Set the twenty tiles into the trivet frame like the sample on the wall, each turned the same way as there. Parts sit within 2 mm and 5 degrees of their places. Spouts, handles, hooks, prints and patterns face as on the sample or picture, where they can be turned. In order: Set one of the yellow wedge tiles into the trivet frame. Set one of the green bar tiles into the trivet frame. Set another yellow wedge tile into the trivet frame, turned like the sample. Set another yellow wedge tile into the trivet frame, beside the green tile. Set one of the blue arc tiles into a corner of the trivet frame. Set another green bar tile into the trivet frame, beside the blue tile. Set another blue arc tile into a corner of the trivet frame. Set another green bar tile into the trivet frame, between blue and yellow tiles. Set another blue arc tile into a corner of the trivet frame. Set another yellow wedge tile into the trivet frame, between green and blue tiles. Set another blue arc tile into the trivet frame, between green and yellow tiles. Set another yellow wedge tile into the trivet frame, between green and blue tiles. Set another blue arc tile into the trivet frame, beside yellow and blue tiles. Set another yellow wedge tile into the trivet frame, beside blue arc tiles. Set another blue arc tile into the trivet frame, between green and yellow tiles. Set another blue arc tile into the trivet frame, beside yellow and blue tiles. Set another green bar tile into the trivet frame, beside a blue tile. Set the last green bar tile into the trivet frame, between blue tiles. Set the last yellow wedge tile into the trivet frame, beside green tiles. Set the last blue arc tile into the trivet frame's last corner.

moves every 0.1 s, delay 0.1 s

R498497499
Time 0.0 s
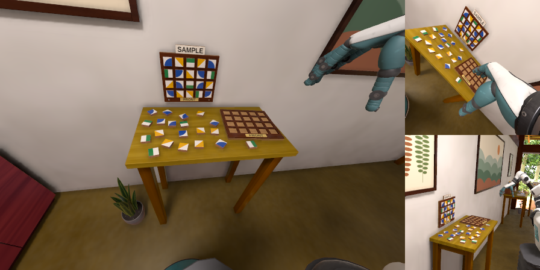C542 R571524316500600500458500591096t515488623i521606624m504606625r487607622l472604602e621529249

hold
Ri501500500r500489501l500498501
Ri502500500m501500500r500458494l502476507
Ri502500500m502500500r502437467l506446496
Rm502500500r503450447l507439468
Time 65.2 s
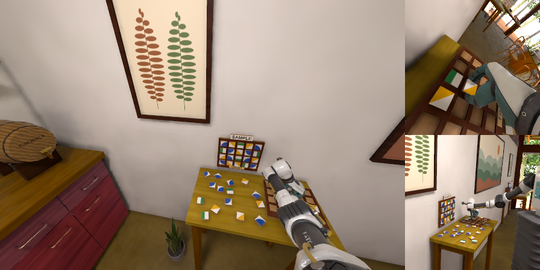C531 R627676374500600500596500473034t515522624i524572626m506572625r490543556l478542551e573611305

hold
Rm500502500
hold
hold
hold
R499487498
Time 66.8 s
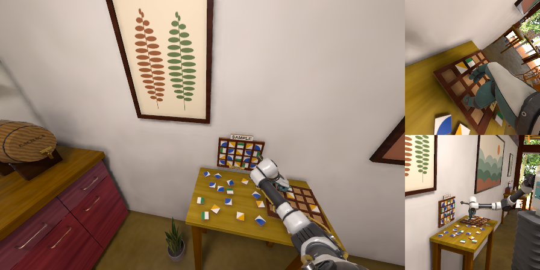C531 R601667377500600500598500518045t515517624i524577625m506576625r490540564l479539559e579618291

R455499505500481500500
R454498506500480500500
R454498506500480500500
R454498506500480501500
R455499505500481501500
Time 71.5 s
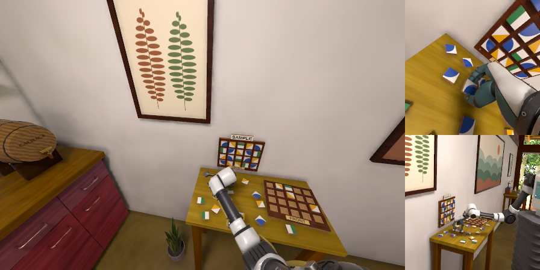C531 R531672387500600500519500598033t515523624i524571625m507571625r490541558l479540553e544635285

R549485503500501500500
R553491503500501500500r499501499l500501499
R554496503500502500500
R553497503500502500500
R554498503500502500500r500501499
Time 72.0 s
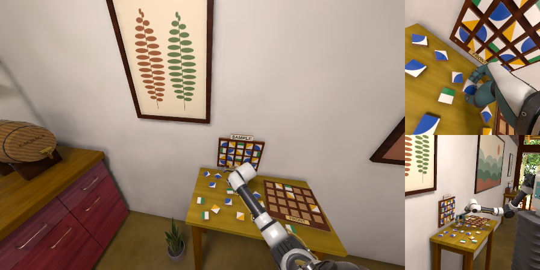C531 R555667389500600500521500598033t515523624i524571625m507571625r490542557l478542551e564629287

R554498503
R555498503500502500500
R554498503
R554499504500502500500
R554500504501502499500
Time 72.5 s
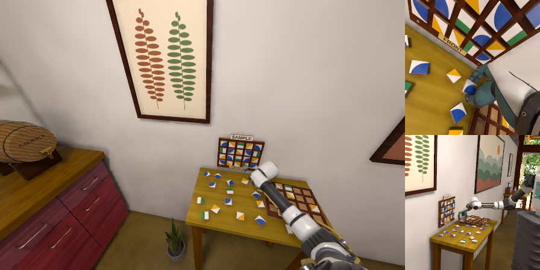C531 R584667392499600500524500597033t515523624i524571625m507571625r490542556l478542551e587615287

R551503503
R543507502500502500500
R533509502
R522508501
R511505500
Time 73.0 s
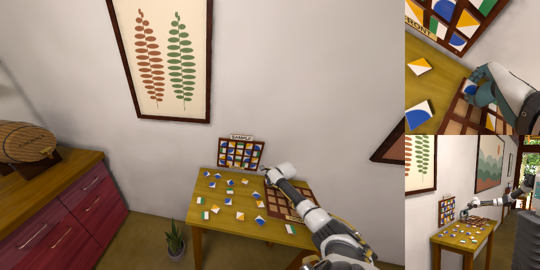C531 R603671393499600500526501596033t515523624i524571625m507571625r490542556l478542551e590610289

R504501499
hold
hold
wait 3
R499503499500501499500
R499508500
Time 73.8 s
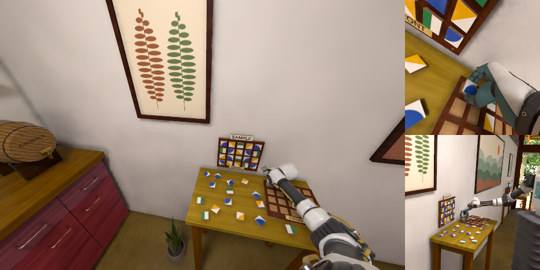C531 R606672393500600500526500596033t515523624i524571625m507571625r490542556l478542551e590610290

R499509500
R499506499t502511498i499495499m499495499
Rt501504500i500498500m500498500
R499499499t500499500i500501500m500501500
R499498499t500497500i500503500m500503500
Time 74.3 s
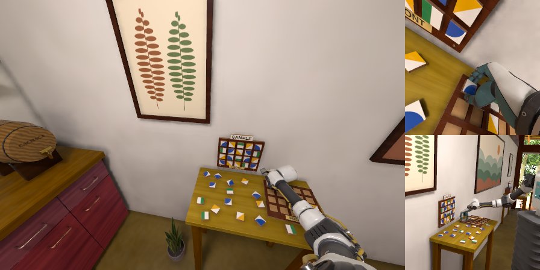C531 R606676393500600500527500596033t515522624i524571625m506571625r490542556l478542551e587612291

R499498499
hold
hold
hold
hold
R499487499i500501500r500500503l500499503
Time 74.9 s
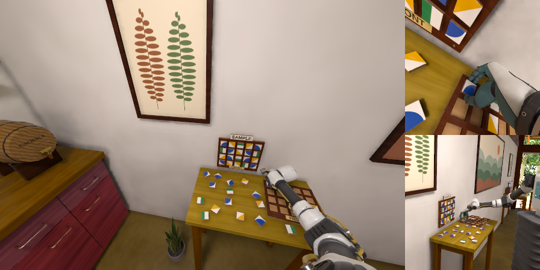C531 R606676393500600500527500596039t515519624i524574625m506574625r490542556l478542551e587612291

R498478498501499500500t500498500i500503500m500503500r500499504
R492477495501494500500r500497504l501498506
R482485491500488500500t500498500r500499505
R471489487500483500500l500500503
R462491483500481500500r500500504l500500502
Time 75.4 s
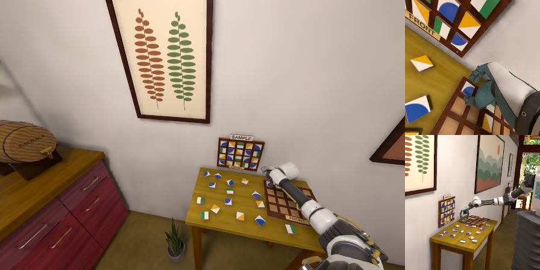C531 R601669391501600501517499599044t515518624i524577625m507577625r490540562l479539557e593608288

R457494480499480500500r500500502l500500502
R455497479499479501500r500500502
R456498480500479501500
R457499480500480500500r500500501
R457498481500480500500
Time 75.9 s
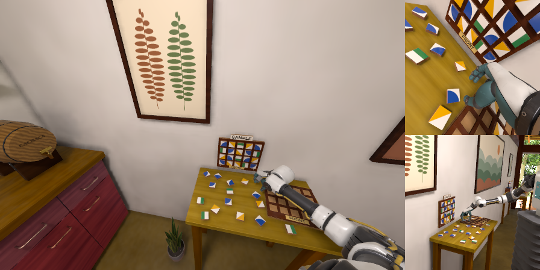C531 R581667382500600500482500598044t515517624i524577625m507577625r490541565l478539559e601603281

R456498481500480500500
R456499480499480501500
R456499480499480501500
R457498481500480500500
R456498481500479500500
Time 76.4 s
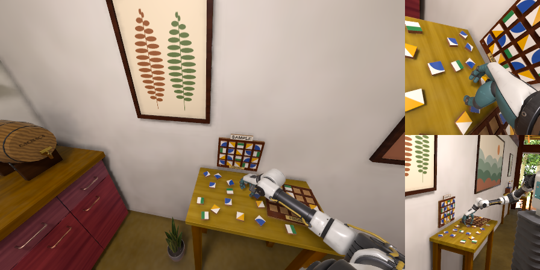C531 R558667372500600500447500585044t515517624i524577625m507577625r490540566l478539559e600607277

R456499481500480500500
R456499480500479501500
R457498481500480500500
R456499480499480500500
R456499481499480500500
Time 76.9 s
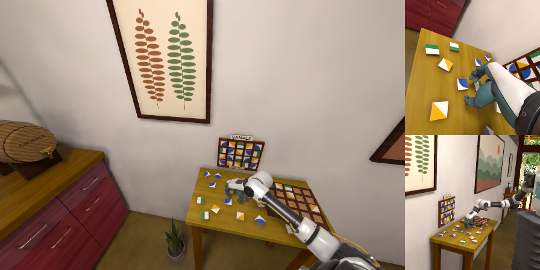C531 R539667363500600501423500564044t515517624i524577625m507577625r490540566l478539559e593615276

R457499481500480500500
R457499481500480500500
R457499481500480500500
R457502481500480500500
R458506481500479500500
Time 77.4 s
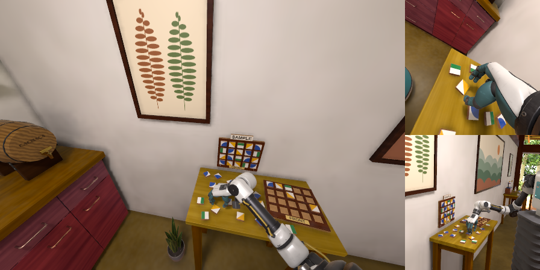C531 R518668354500600501406500534044t515517624i524577625m507577625r490540566l478539559e575629276

R463511483499480500500
R470514487499481500500
R480513491500485500500
R488509494500490500500
R495504497500495500500
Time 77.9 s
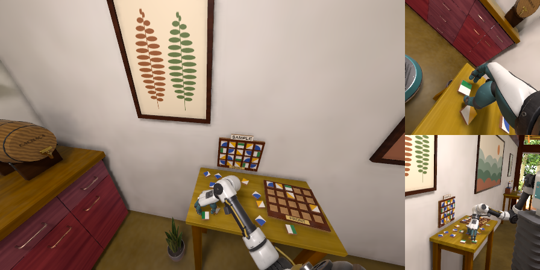C531 R504674347500600500400500504044t515517624i524577625m507577625r490540566l478539559e555637276

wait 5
R499499500
hold
R499499500
hold
hold
R499506499
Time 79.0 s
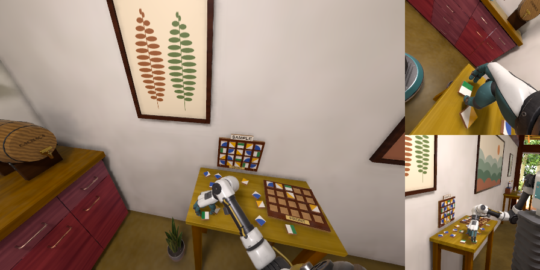C531 R503675347500600500400500502044t515517624i524577625m507577625r490540566l478539559e553637276

R499513499t500501500
R500513499t500505500i500497500m500497500
R500507499i500495500m500495500
R499503499t500504500i500495500m500495500
R499501499t500504500i500495500m500495500
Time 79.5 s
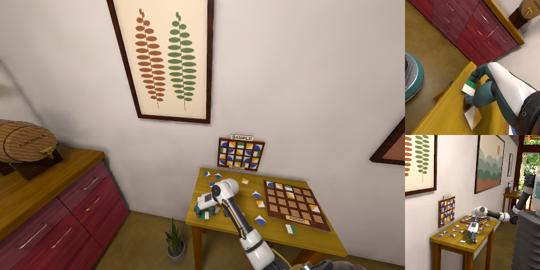C531 R503679347500600500400500501037t515521624i524573625m506573625r490540566l478539559e552637275

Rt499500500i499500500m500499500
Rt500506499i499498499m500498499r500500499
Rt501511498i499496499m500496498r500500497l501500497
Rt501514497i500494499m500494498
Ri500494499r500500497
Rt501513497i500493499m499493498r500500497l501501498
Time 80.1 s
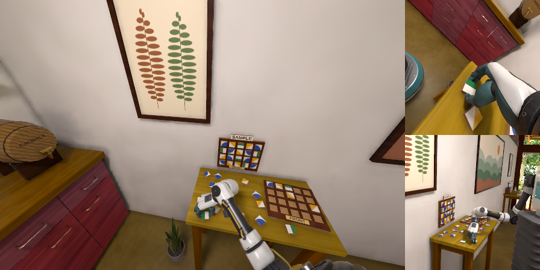C531 R503680347500600500400500502033t515523624i524572625m507572625r490540563l479540556e552637275

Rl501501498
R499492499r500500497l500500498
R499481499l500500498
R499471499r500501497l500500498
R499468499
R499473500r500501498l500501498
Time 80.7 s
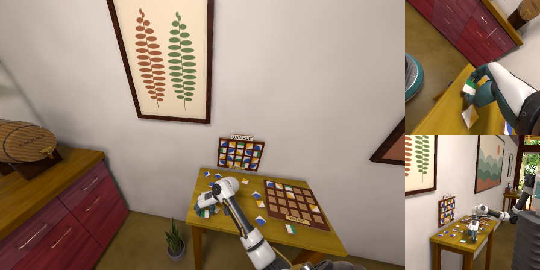C531 R503672347500600500400500502033t515523624i524571625m506571625r490541558l479540553e554637277

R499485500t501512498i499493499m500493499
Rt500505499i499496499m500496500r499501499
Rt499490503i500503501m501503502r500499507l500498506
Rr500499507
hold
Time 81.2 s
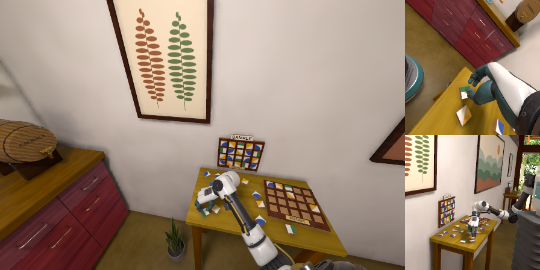C531 R503667347500600500400500502013t516535622i523564624m506564624r490541558l478541553e555636278

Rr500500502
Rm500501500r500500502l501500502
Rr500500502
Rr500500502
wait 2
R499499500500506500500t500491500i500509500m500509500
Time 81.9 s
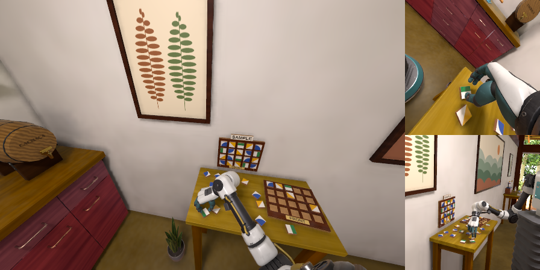C531 R503667347500600500400500502027t515525624i523568625m507568625r490540566l479539559e555636278

R499501500500512500500
R499503500500517500500t500493500
R499504501500520500500
R499504502500521500500
R499504502500520500500
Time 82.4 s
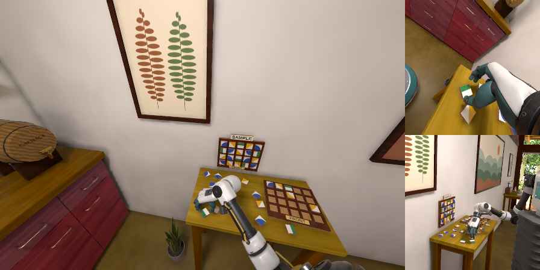C531 R503669348500600500403500526044t515517624i523576625m507577625r490540566l479539559e554637273

R499504502501519500500
R498504502501520500500
R498504502500520500500
R499504502500520500500
R499504502500520499500
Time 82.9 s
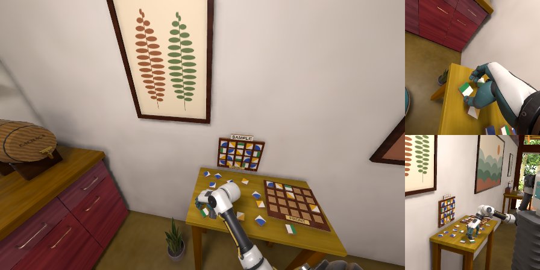C531 R502671349499600500418500557045t515517624i523576625m507577625r490540566l479539559e550640265

R499504502500520499500
R498504502500520499500
R499504502501519500500
R499502501501515500500
R499501500500510500500
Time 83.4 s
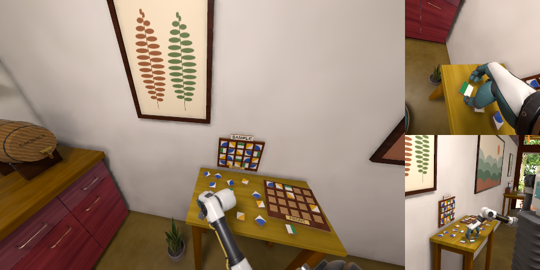C531 R503674351500600500441500581045t515517624i523576625m507577625r490540566l479539559e541642258

R499500500
hold
hold
hold
R499506500
R499513500t500502500
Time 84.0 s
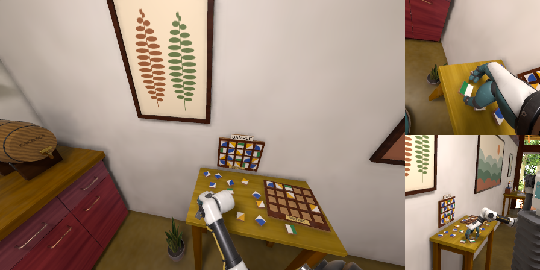C531 R503674351500600500446500584045t515517624i523576625m507577625r490540566l479539559e538642257

R499513499t500506499i500498500m500498500r500500499
R499508499t500506500i500496500m500496500r499500500
R499503500i500496500m500495500
R499501500t500503500i500496500m500495500r500500501
Rt500499500i500501500m500495500
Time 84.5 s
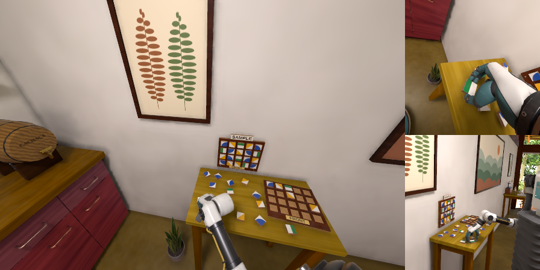C531 R502680351500600500446500584036t515522624i523573625m507573625r490540566l479539559e538642256

Rt500502500i501500500m500499500
Rt501509498i500497499m499498499r500500498l500500499
Rt501515497i499494499m499496498r500500497l500500497
Rt501514497i499494499m500495498l501500497
Ri499493499m500493498r500500497
